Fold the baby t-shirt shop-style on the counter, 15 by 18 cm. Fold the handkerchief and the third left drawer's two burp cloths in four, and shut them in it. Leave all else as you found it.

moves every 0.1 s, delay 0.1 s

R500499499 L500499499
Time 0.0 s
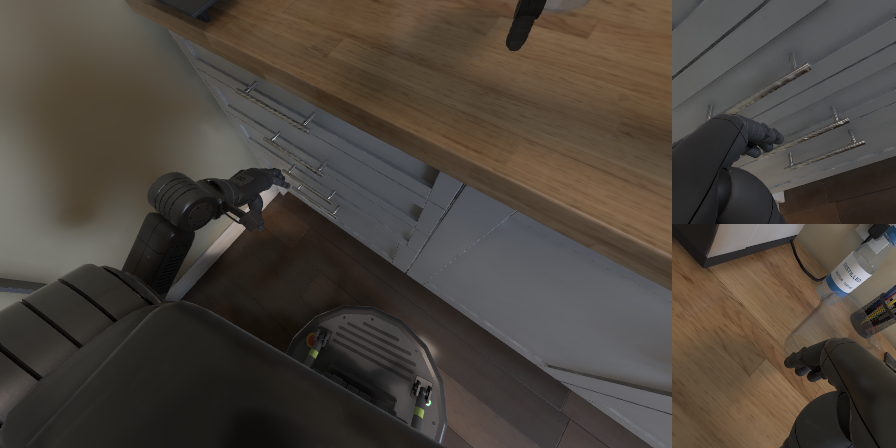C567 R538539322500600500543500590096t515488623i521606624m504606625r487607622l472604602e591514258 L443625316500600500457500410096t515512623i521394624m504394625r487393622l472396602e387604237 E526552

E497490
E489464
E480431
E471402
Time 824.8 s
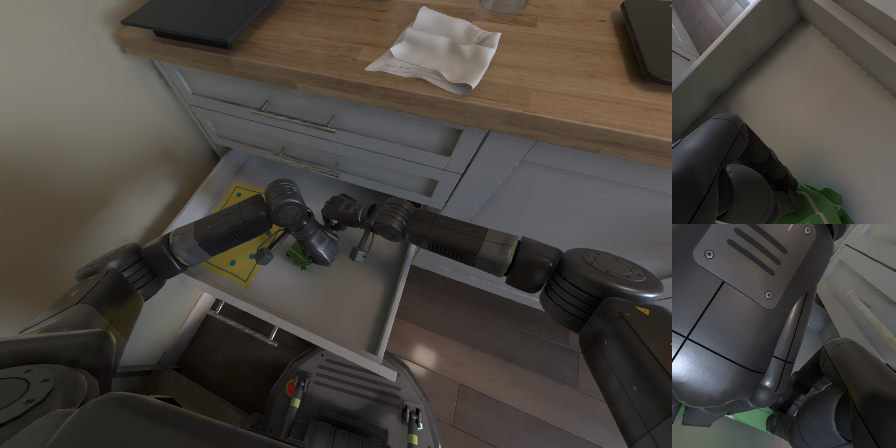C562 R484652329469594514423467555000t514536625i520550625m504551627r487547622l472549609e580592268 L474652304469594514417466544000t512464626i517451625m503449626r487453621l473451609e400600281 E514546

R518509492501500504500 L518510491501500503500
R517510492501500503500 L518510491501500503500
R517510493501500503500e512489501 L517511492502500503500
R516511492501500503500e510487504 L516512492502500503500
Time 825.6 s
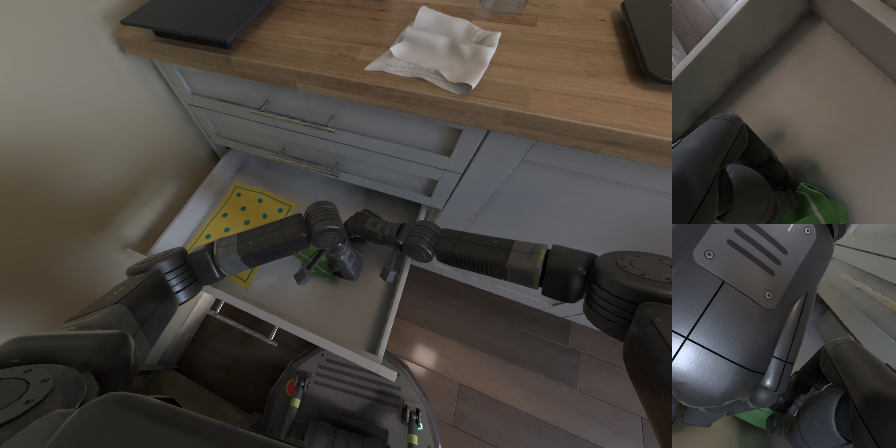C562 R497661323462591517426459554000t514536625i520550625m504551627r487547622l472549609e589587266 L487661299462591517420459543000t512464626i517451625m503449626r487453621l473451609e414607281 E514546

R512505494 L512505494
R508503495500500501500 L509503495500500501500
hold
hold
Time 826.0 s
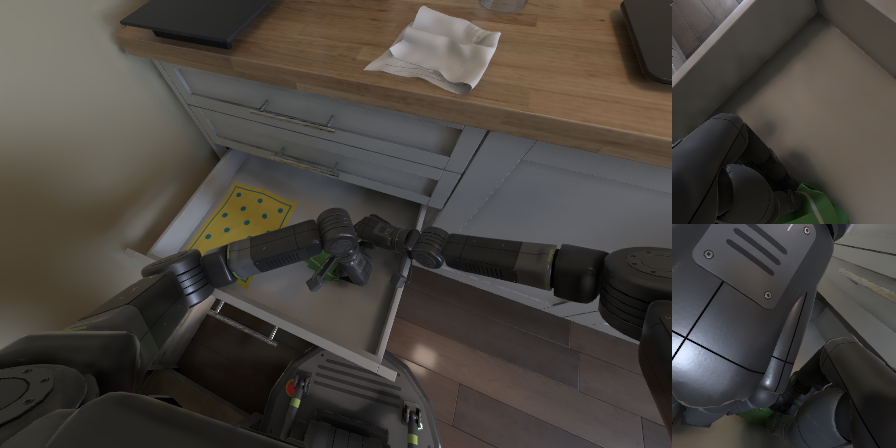C562 R500663321461590517427458554000t514536625i520550625m504551627r487547622l472549609e590585266 L490663297461590517420458543000t512464626i517451625m503449626r487453621l473451609e417609281 E514546

L500499499
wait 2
Rt503523491i500489495m500493496r500502500l500502500 Lt505475490i502512495m502505497r500498500l499498500
Rt502510495i501501499m500503498r500509500l499508501 Lt504489495i503501499m501496499r500491501l498492501
Rt501496499i501513501m500513499r499516500l499519501 Lt503504498i502487501m501487499r500487501l498484501
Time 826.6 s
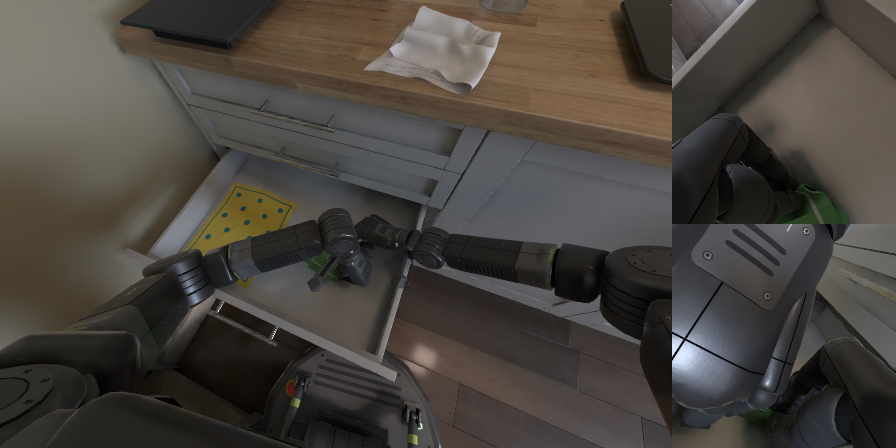C562 R500663321461591517427458554000t515536625i521550626m504552626r487550622l472551610e590585267 L490663297461591517420458543000t513463625i518449625m504447626r487450622l472449610e417609281 E514546

Rt500490499i500517500m500514499r500520501l500519500 Lt502510499i502482501m500486500r500486500l500484500
Rt500487501i500517499m500514500r500512500l501513499 Lt501513500i502483499m500488500r501491499
R500499499t500492500i500508499m500507500r501506499 Lt500508500i502492499m500494500r500491500l501493499
Ri500502500m500502500 Lt500503500i501499499m500498500
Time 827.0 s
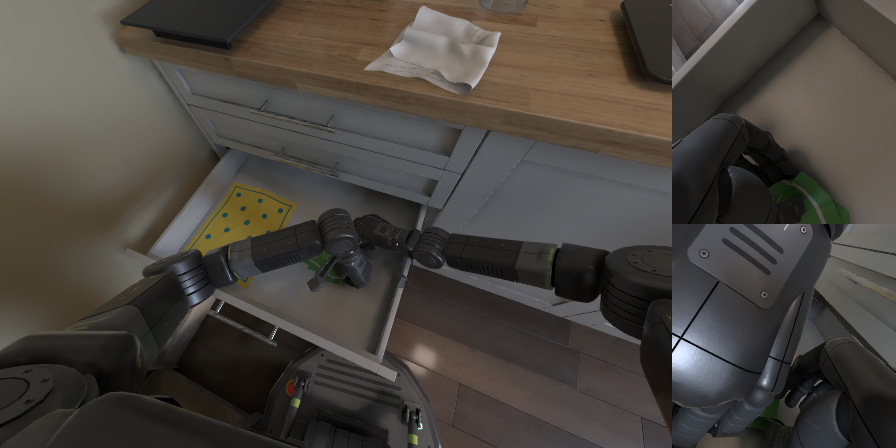C562 R501663321461591517427458554027t515526624i521568625m504568625r487567622l472570609e590584267 L490663297461591517420458543027t515474624i521431625m504432625r488436621l472433610e417609281 E514546

hold
Lr500499500
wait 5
R501498498500500499500 L502499499
R504498497500500498500 L504499498500500498500
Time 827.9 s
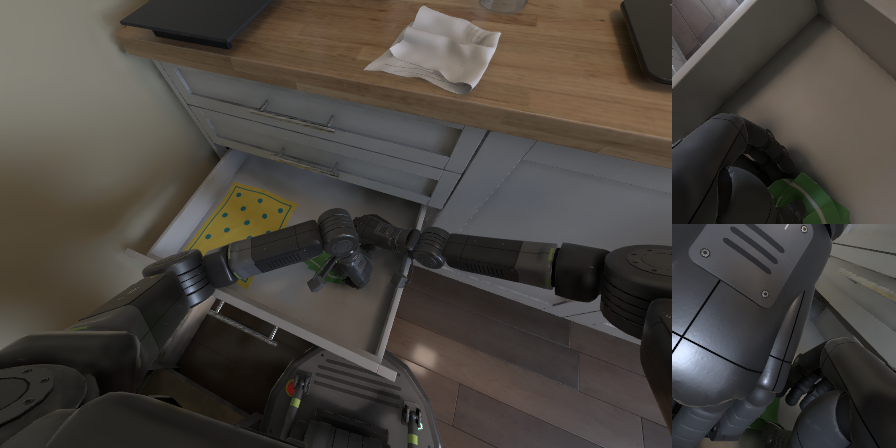C562 R501663321461591517426459554026t515526624i521567625m504567625r488568621l472570609e591584266 L491663297461591517420458543027t515474624i521433625m504432625r487432622l472430609e418609281 E514546

R507499496499500497500 L507499496499500496500
R510499495498500495500 L510498495498500495500
R510498494497500493500 L511498494497500494500
R510497494497500493500 L511498495497500492500
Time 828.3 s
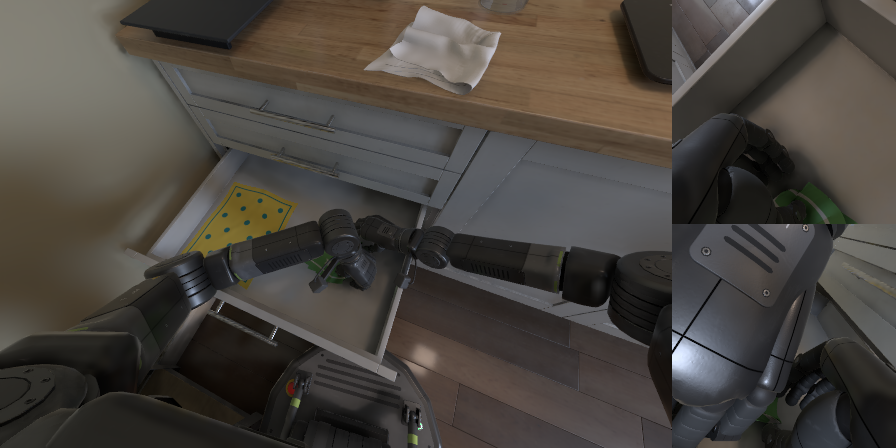C562 R504663320466593515424464554026t515526624i521567625m504567625r488568621l472570609e593585265 L494663296466593516418463544027t515474624i521433625m504432625r487432622l472430609e418609281 E514546

R510496494497500492500 L510497495497500492500
R509495495496500492500e506504492 L509495496497500492500
R507493496496500492500e503502495 L507493496496500492500
R504491498496500492500 L503491497496500491500
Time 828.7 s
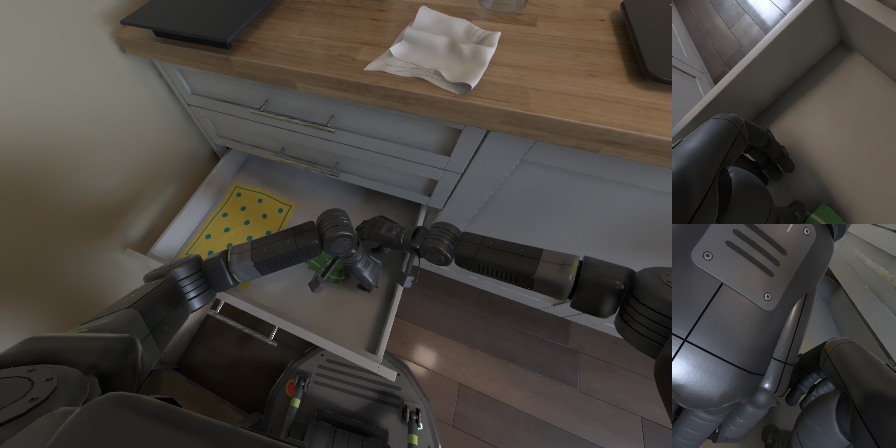C562 R509661318478597510421476556026t515526624i521567625m504567625r488568621l472570609e596587260 L498662294478597510414475546027t515474624i521433625m504432625r487432622l472430609e417611279 E514546

R502488498497500492500 L501488498496500491500
R501484499497500491500 L499485498497500492500
R500480499497500492500 L499480499497500492500
R500477500497500492500 L498478498497500492500
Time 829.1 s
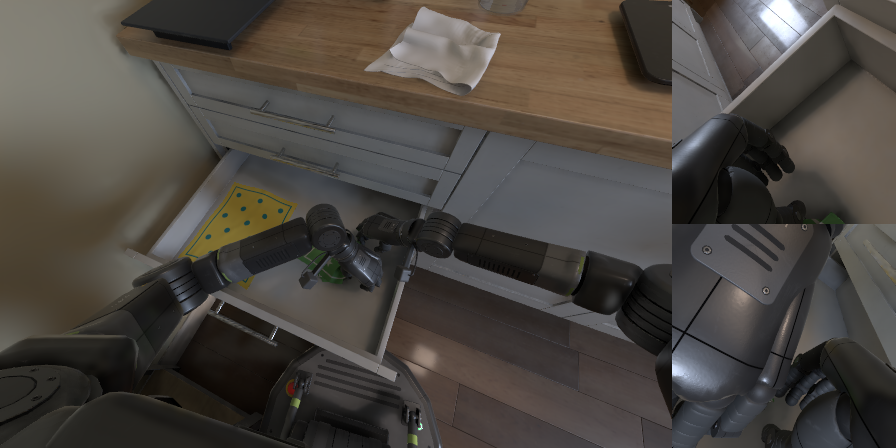C562 R510656317489599505419488557026t515526624i521567625m504567625r488568621l472570609e597585261 L499656293490599506412488546027t515474624i521433625m504432625r487432622l472430609e413610278 E514546

R500476499497500493500 L498477498497500493500
R499477499497500494500 L498478497497500494500
R499481499498500495500 L499481498498500496500
R499485500498500496500 L499486498498500497500
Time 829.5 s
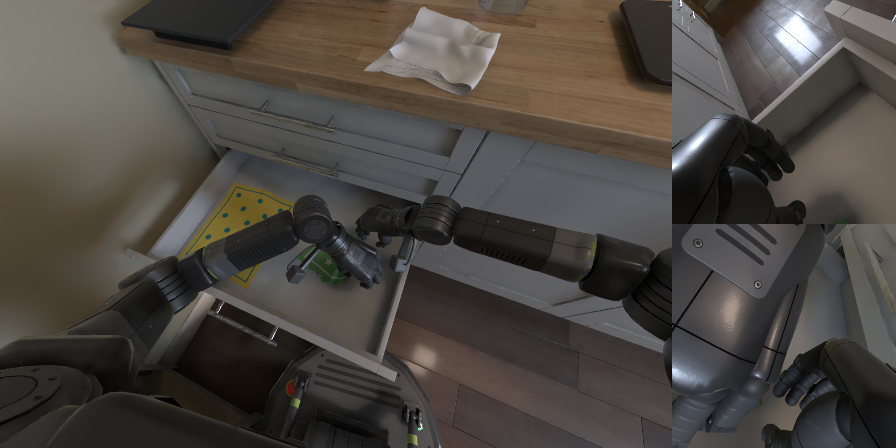C562 R510648317498600502418497557026t515526624i521567625m504567625r488568621l472570609e596580265 L499648292498600502412497547027t515474624i521433625m504432625r487432622l472430609e409608278 E514546

R499490499 L500491499499500498500
L500495499
hold
hold
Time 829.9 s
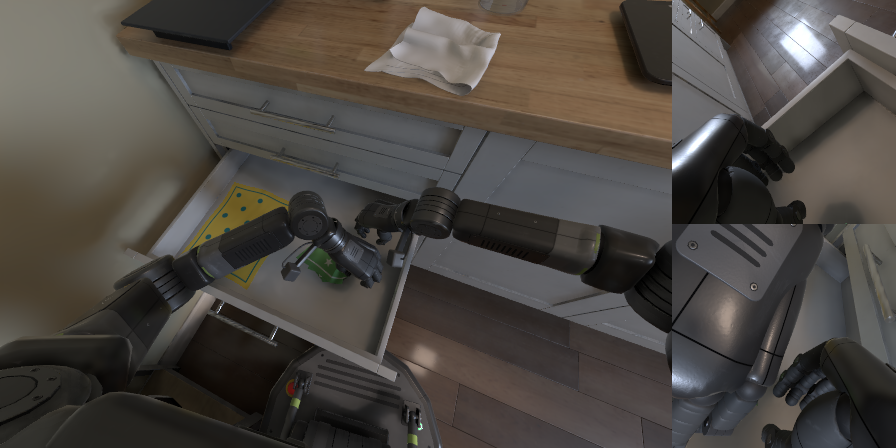C562 R510645317500600500418500557026t515526624i521567625m504567625r488568621l472570609e596578266 L499646292500600501412500547027t515474624i521433625m504432625r487432622l472430609e408607278 E514546

hold
hold
hold
L499499500
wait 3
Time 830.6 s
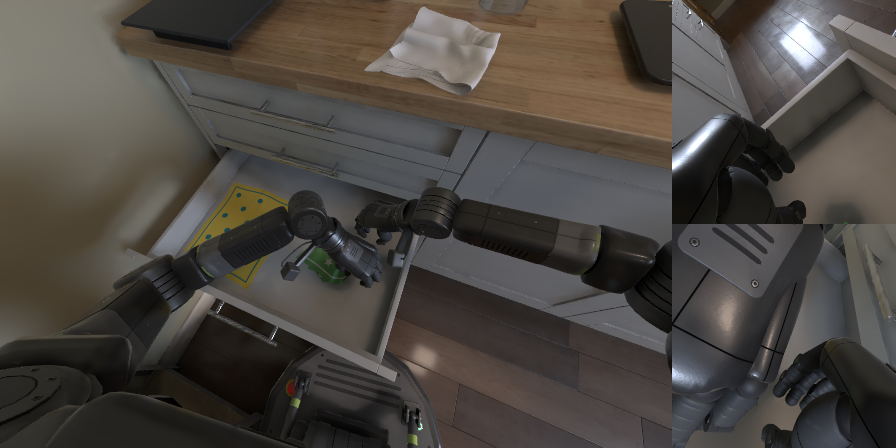C562 R510645317500600500418500557026t515526624i521567625m504567625r488568621l472570609e596578266 L499646292500600501412500547027t515474624i521433625m504432625r487432622l472430609e408607278 E514546

L493497502500498500500
L486494505500496500500
L477491509500493500500
L470490511499491500500
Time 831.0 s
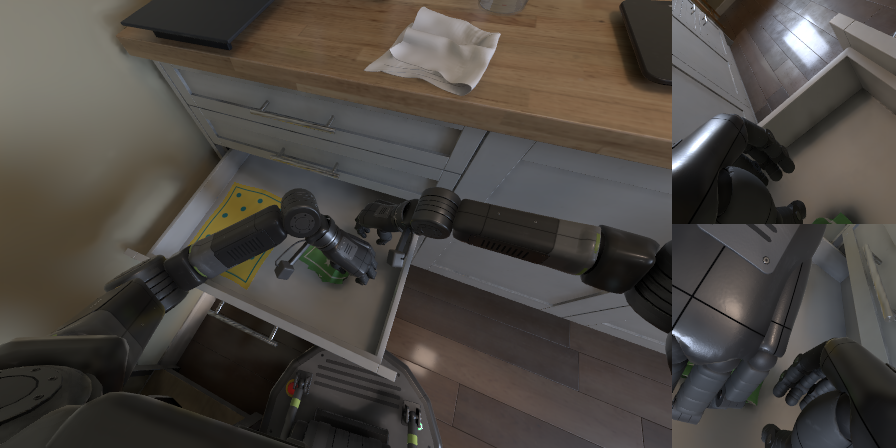C562 R510645317500600500418500557026t515526624i521567625m504567625r488568621l472570609e596578266 L494644294500600501409500542027t515474624i521433625m504432625r487432622l472430609e403605277 E514546

L463489514499489500500
L459490516499487500500
L457493517500487499500
L455496516500487498500
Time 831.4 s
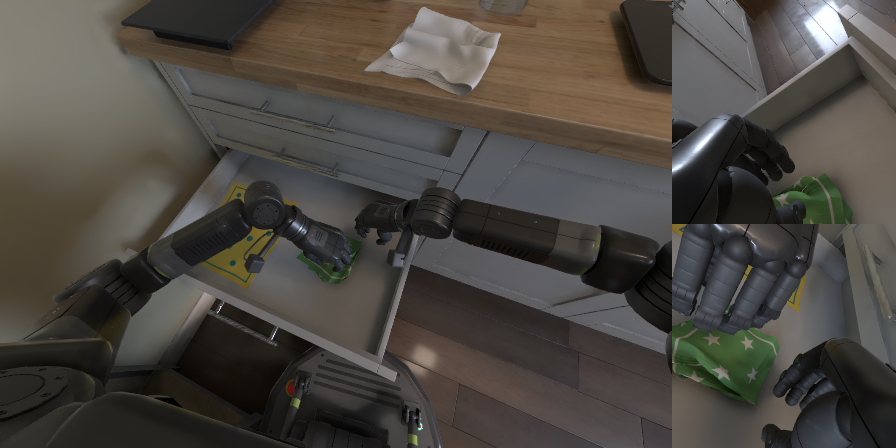C562 R510645317500600500418500557026t515526624i521567625m504567625r488568621l472570609e596578266 L478640301501600500403501526027t515474624i521433625m504432625r487432622l472430609e389598271 E514546

L455498515500488496500
L455499515499488495500
L455500514499488495500
L455501513500488496500
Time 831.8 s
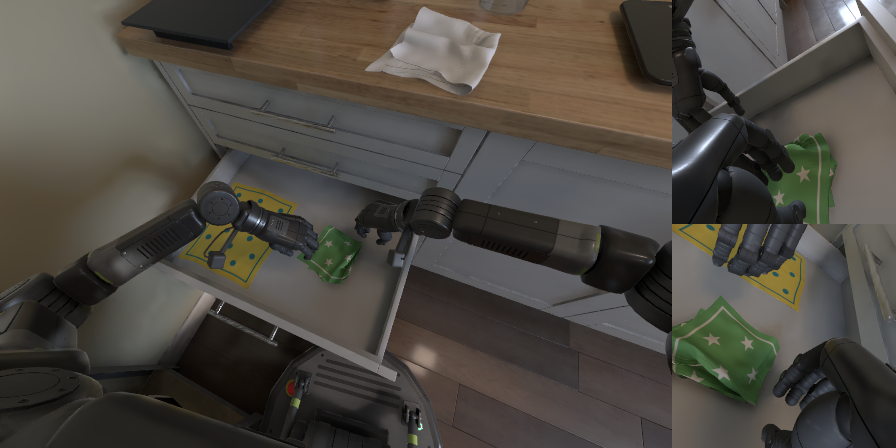C562 R510645317500600500418500557026t515526624i521567625m504567625r488568621l472570609e596578266 L460640307507600499401507509027t515474624i521433625m504432625r487432622l472430609e375587262 E514546

L457501511500489496500
L462502510500490496500
L471501508500492497500
L479501505500494498500
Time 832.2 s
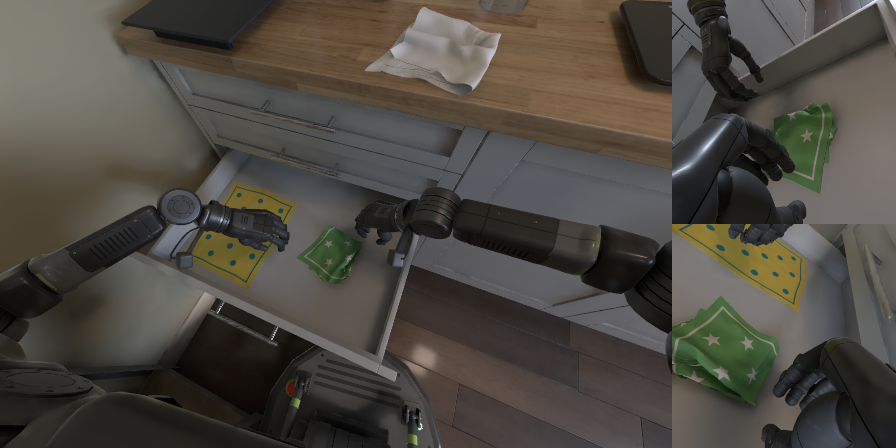C562 R510645317500600500418500557026t515526624i521567625m504567625r488568621l472570609e597578266 L445641312513599501401513495027t515474624i521433625m504432625r487432622l472430609e368577255 E514546

L488500502500497499500
hold
hold
hold
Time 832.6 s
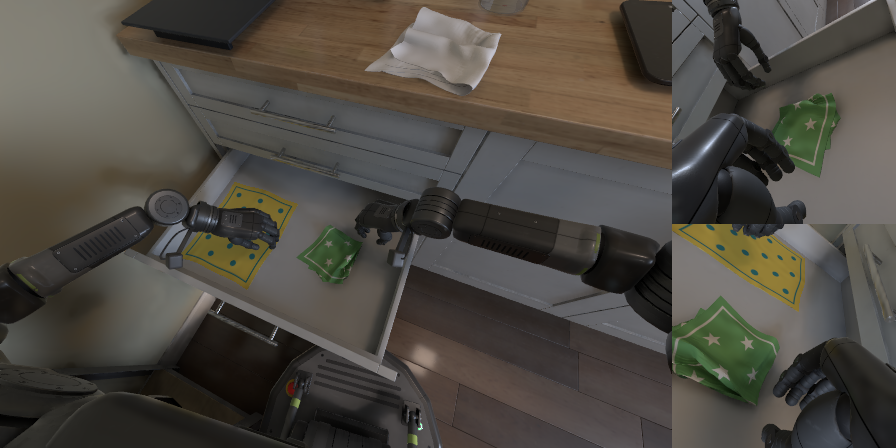C562 R510645317500600500418500557026t515526624i521567625m504567625r488568621l472570609e597578266 L442641312514599501401514493027t515474624i521433625m504432625r487432622l472430609e367575254 E514546

hold
hold
L501499499
hold
L501498499
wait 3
L505500498500502501500t500504500i500496500m500496500r500496500l501495500
L510501496500504501500
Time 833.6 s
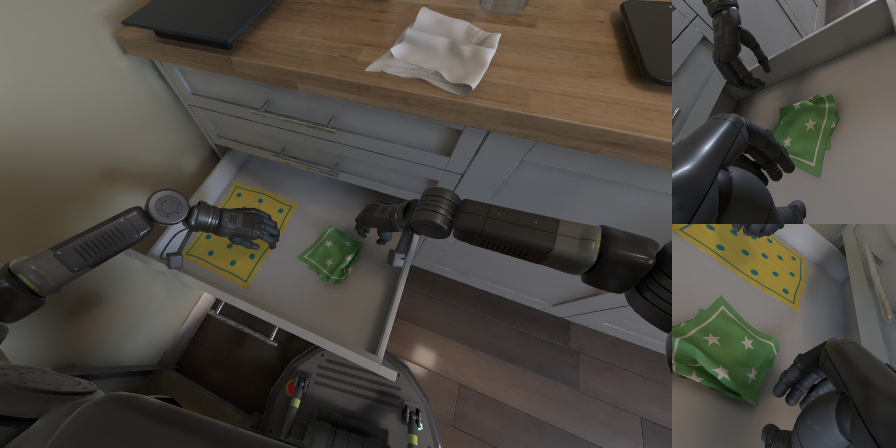C562 R510645317500600500418500557026t515526624i521567625m504567625r488568621l472570609e597578266 L442641312514599501401514493027t515474624i521433625m504432625r487432622l472430609e367575255 E514546

L517502494500506502500
L521503493501508503500l500499500
L526505492501511503500
L529506492501512503500
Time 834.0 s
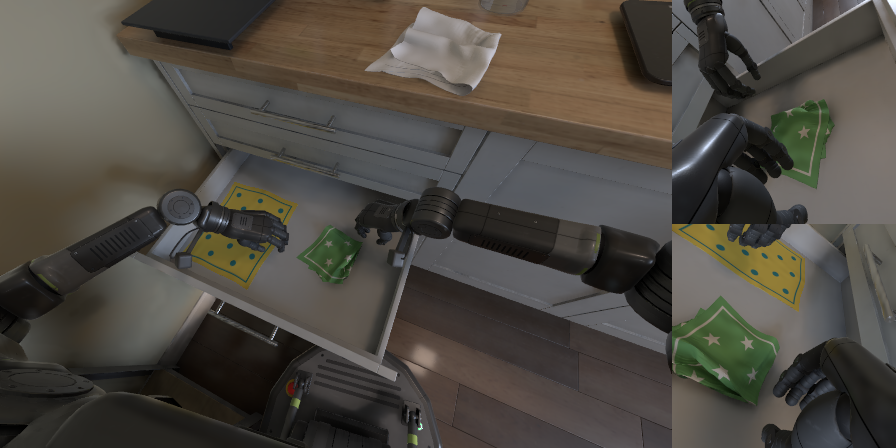C562 R510645317500600500418500557026t515526624i521567625m504567625r488568621l472570609e597578266 L448643310511599500401511500035t515478624i521429625m504428625r487428622l473426609e370580257 E514546

L530507492501512503500
L530508491501512504500
L530508491501512504500
L530508491501512504500
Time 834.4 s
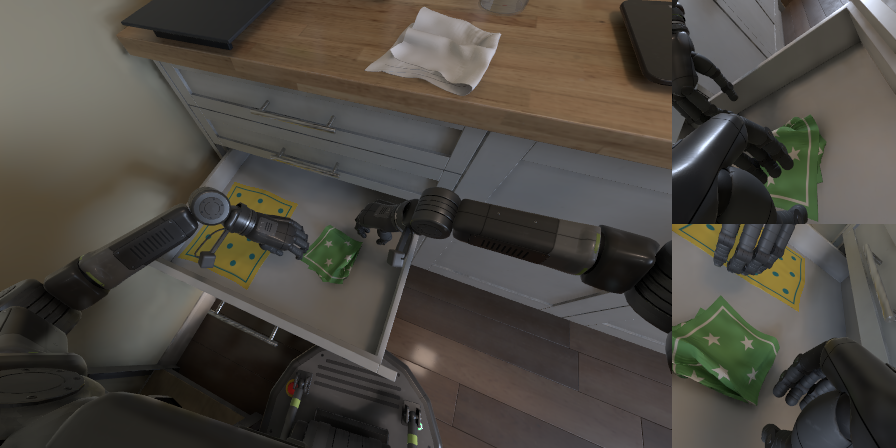C562 R510645317500600500418500557026t515526624i521567625m504567625r488568621l472570609e596578266 L460647307506600500402506519035t515478624i521429625m504428625r487428622l473426609e380592264 E514546

L530509492500511503500
L531510492500511503500
L531510492501510502500
L531509491501509502500
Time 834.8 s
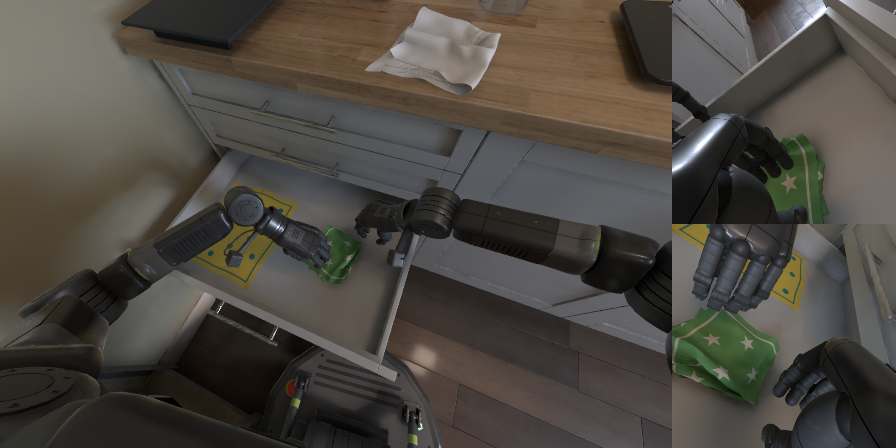C562 R510645317500600500418500557026t515526624i521567625m504567625r488568621l472570609e596578266 L472651304501600500406501535035t515478624i521429625m504428625r487428622l473426609e390600270 E514546

L531510491500509501500
L529511493500508500500
L521516495500506500500
L512520497501504500500
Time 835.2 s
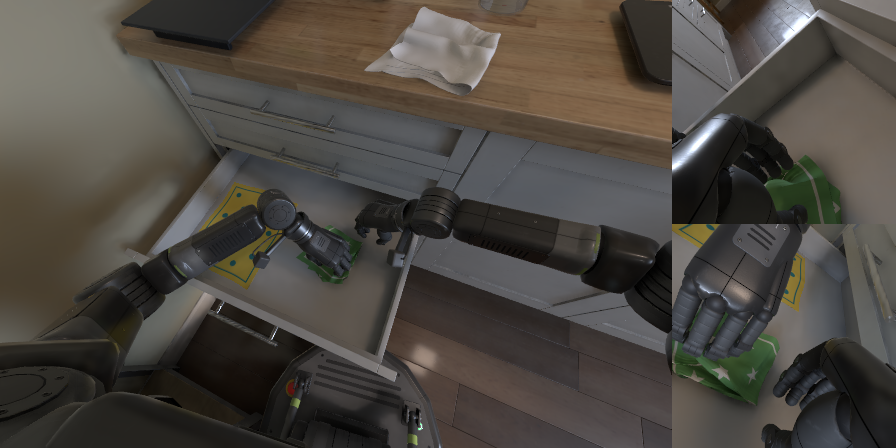C562 R510645317500600500418500557026t515526624i521567625m504567625r488568621l472570609e596578266 L484656301500600500411500545035t515478624i521429625m504428625r487428622l473426609e400606274 E514546

L505519497
L502515498500501499500
L500508499
L499502500500500500500
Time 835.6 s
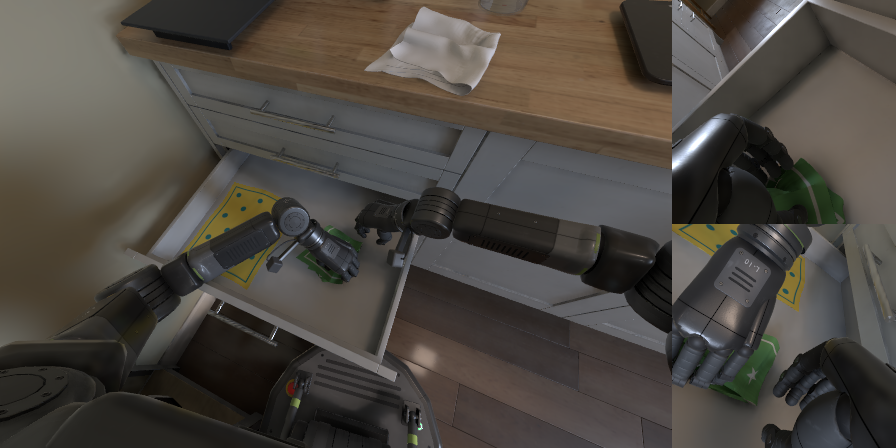C562 R510645317500600500418500557026t515526624i521567625m504567625r488568621l472570609e596578266 L486663300500600500412500548035t515478624i521429625m504428625r487428622l473426609e403608273 E514546

hold
hold
L500499499
Lt500496500i500503500m500505500r500506500l500505500
hold
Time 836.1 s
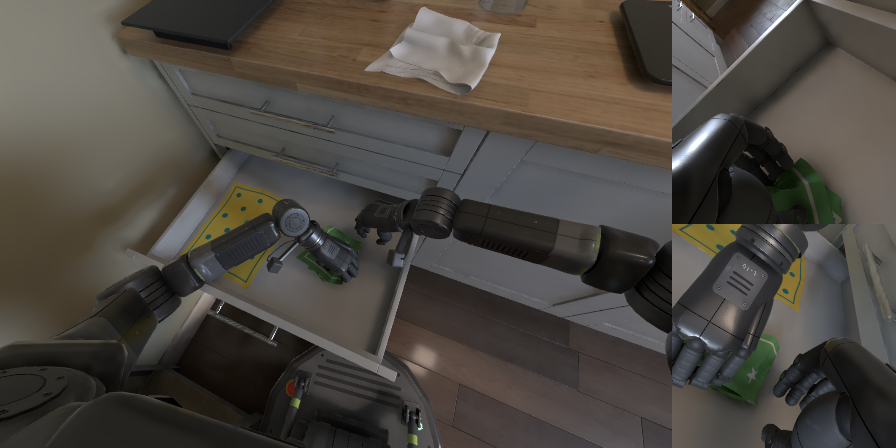C562 R510645317500600500418500557026t515526624i521567625m504567625r488568621l472570609e596578266 L486663300500600500412500548033t515478624i521429625m504429625r487429622l473427609e403608273 E514546

Li500503500m500505500r500506500l500505500
Lt500497500i500503500m500505500r500506500l500505500
Lt500497500i500503500m500505500r500506500l500505500
Li500503500m500505500r500506500l500505500
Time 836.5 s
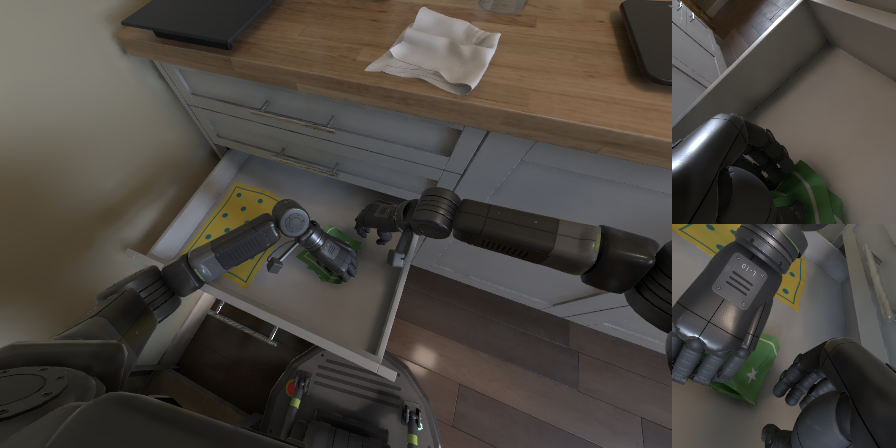C562 R510645317500600500418500557026t515526624i521567625m504567625r488568621l472570609e596578266 L486663300500600500412500548023t515473624i521433625m504436625r487438622l472434609e403608273 E514546

Lt500497500i500503500m500505500r500506500l500505500
Lt500497500i500503500m500505500r500506500l500505500
Lt500496501i500503501m500505500r500506500l500506500
Li500503501m500505500r500506499l500506500
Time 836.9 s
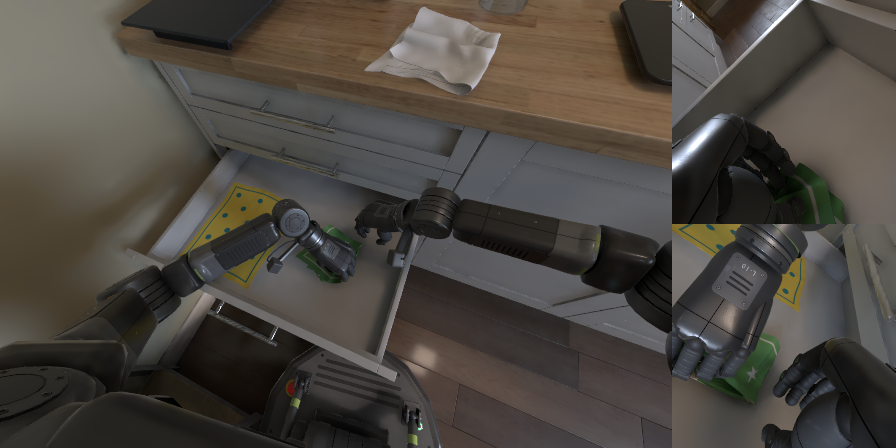C562 R510645317500600500418500557026t515526624i521567625m504567625r488568621l472570609e596578266 L486663300500600500412500548015t515470624i521437625m504442625r487445622l472440609e403608273 E514546

Lt500495500i500504500m500505500r500506499l500506500
Lt500494500i500506500m500505500r500506500l500506500
Lt500493500i500506500m500506500l500506500
Lt500494500i500506500m500506500l501505500
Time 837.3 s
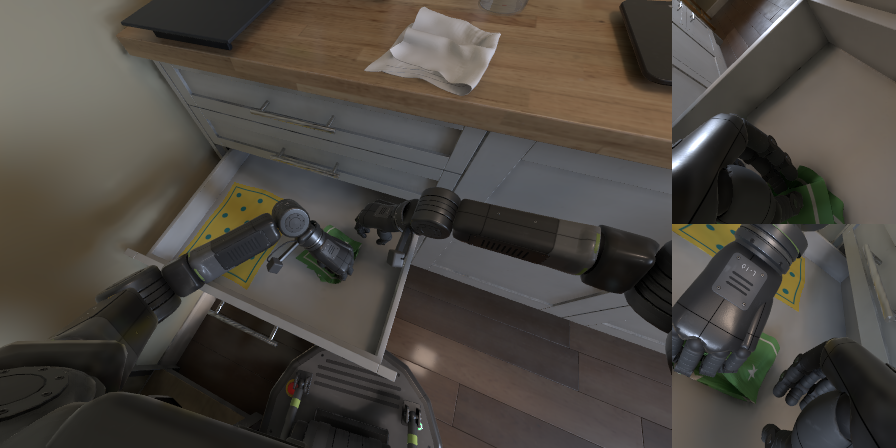C562 R510645317500600500418500557026t515526624i521567625m504567625r488568621l472570609e596578266 L486663300500600500412500548003t515464625i521443626m504448626r487452622l472448610e403608273 E514546

Lt500494500i500507500m500505500
Lt500493499i500506499
Lt500493499i500507498m500503499
Lt499492499
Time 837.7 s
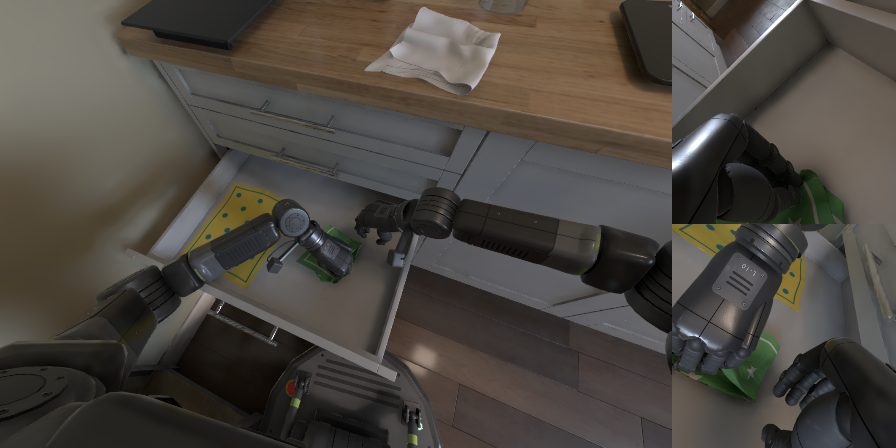C562 R510645317500600500418500557026t515526624i521567625m504567625r488568621l472570609e596578266 L486663300500600500412500548000t516460625i521450625m504451627r487453622l473451610e403608273 E514546

Lt500491497m501505498
Lt501485494i499507498m501506497
Lt502478492i498512496m501508496
hold
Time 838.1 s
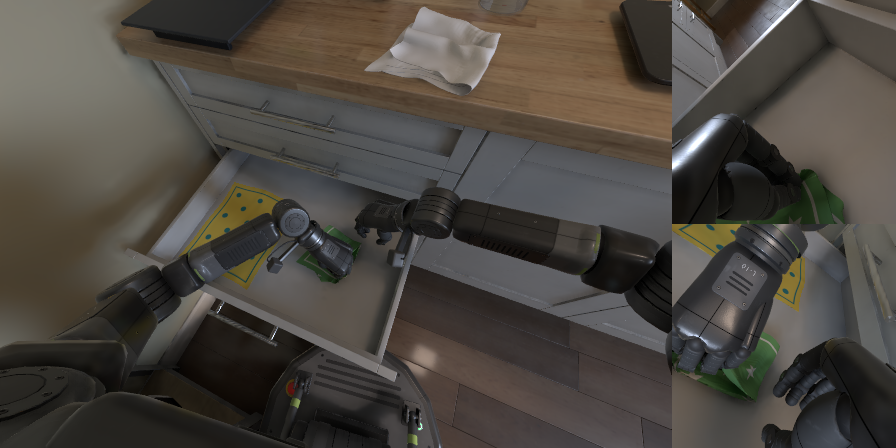C562 R510645317500600500418500557026t515526624i521567625m504567625r488568621l472570609e596578266 L486663300500600500412500548000t516458625i521450626m504451627r487453622l473451610e403608273 E514546

hold
Lt502479492
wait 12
L500499500
hold
hold
hold
L502496499
L503493498
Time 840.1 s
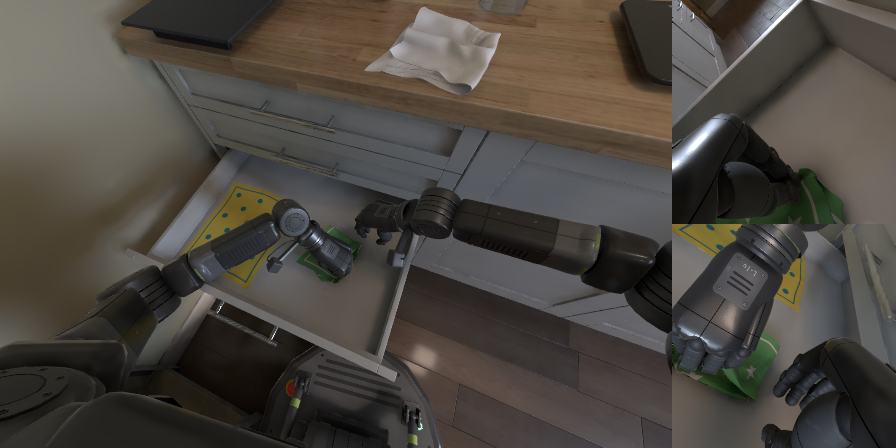C562 R510645317500600500418500557026t515526624i521567625m504567625r488568621l472570609e596578266 L486663300500600500412500548000t515458625i520450625m503451627r487453622l473451610e403608273 E514546

L506492496500499500500
L507494495500497500500
L508495494500496500500
L507497495500495500500
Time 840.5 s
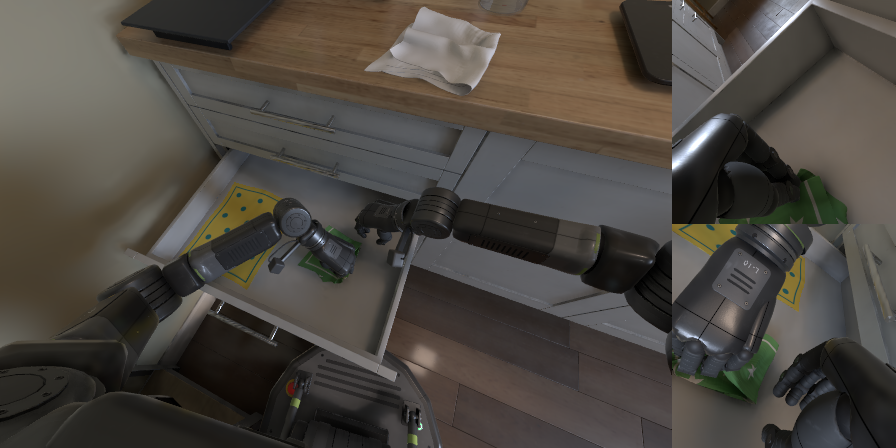C562 R510645317500600500418500557026t515526624i521567625m504567625r488568621l472570609e596578266 L488661299500600500411500546000t515458625i520450625m503451627r487453622l473451610e403608273 E514546

L506498495500496500500
L505499496500497500500
L503499497500498500500
hold
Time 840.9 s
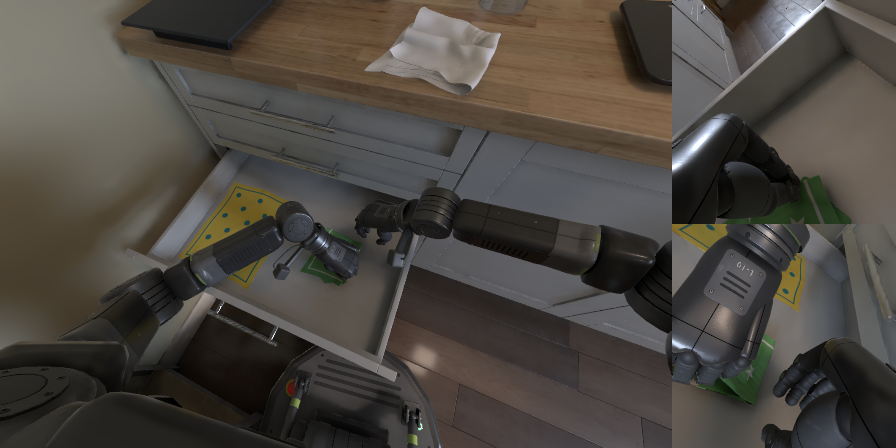C562 R510645317500600500418500557026t515526624i521567625m504567625r488568621l472570609e596578266 L490661298500600500409500541000t515458625i520450625m503451627r487453622l473451610e403609272 E514546

hold
hold
L502500498502500502500
L505501497503499505500
L507501496504499507500
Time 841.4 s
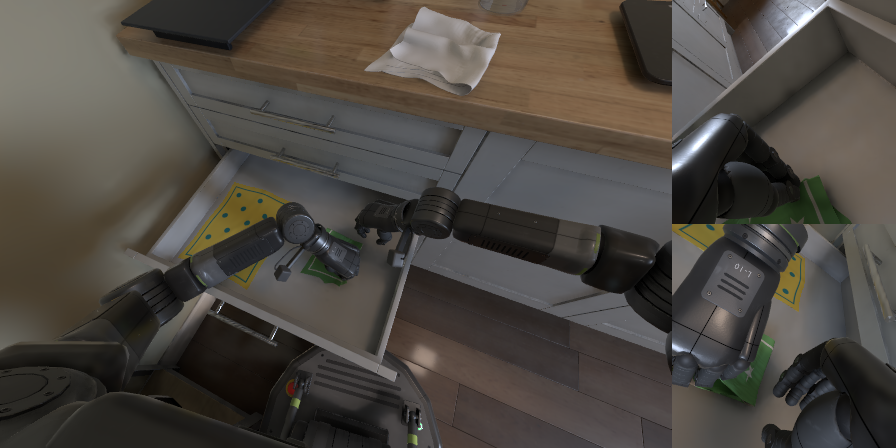C562 R510645317500600500418500557026t515526624i521567625m504567625r488568621l472570609e596578266 L491661297498600501409498540000t515458625i520450625m503451627r487453622l473451610e405609272 E514546

L508502496504498509500
L509502495505498510500
L509502496505498510500
L507502496504499508500
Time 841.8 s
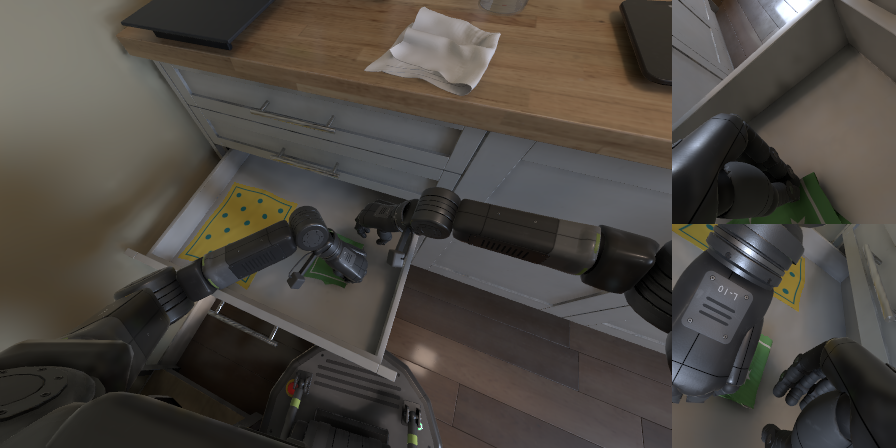C562 R510645317500600500418500557026t515526624i521567625m504567625r488568621l472570609e596578266 L493662296487599506409486538000t515458625i520450625m503451627r487453622l473451610e408610273 E514546

L505502496503499507500
hold
hold
L500499500
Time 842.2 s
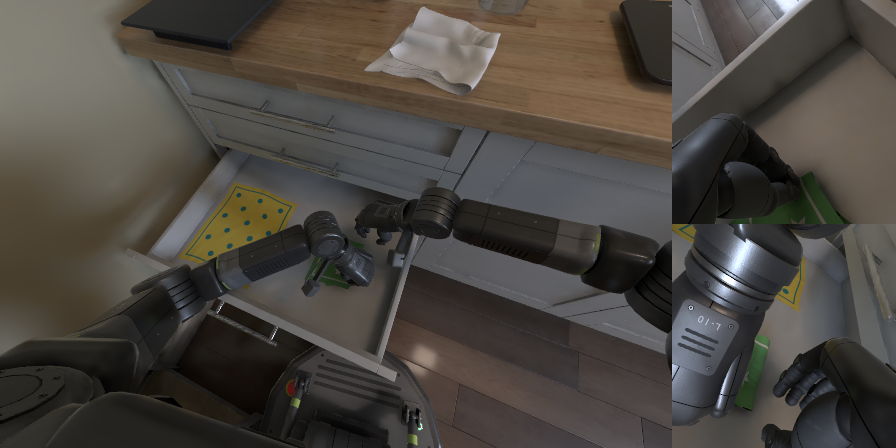C562 R510645317500600500418500557026t515526624i521567625m504567625r488568621l472570609e596578266 L495663295478597510410476536000t515458625i520450625m503451627r487453622l473451610e413612275 E514546

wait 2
Lt502482493i500509496m501506496r500498500l499498500
Lt501495497i501499499m501497497r500491500l498492501
Lt500510499i501488501m501487498r500486501l499485501
Lt500515499i500486500m501482500r500485500l500485500
Lt500515500i500486500m500486500r500488500l501489499
